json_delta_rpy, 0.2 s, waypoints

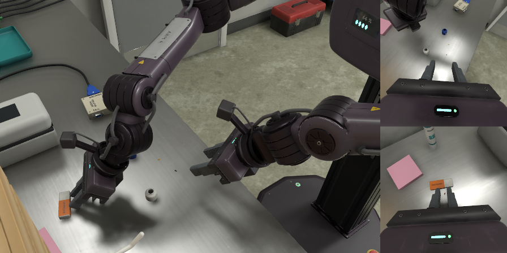R 757 -168 16, 56 -25 -79, -41 -91 0, 16. L 520 -47 99, 29 -64 -71, -91 -42 0, 42. Camera 797 323 653, -39 -59 -70, -83 55 0

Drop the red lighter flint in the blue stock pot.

{"right": {"position": {"x": -0.8, "y": -1.6, "z": -2.1}, "rotation": {"roll": -0.1, "pitch": 0.2, "yaw": 0.0}, "grip": 0.11}, "left": {"position": {"x": 0.2, "y": 0.2, "z": 0.1}, "rotation": {"roll": 0.1, "pitch": 0.0, "yaw": 0.8}}}
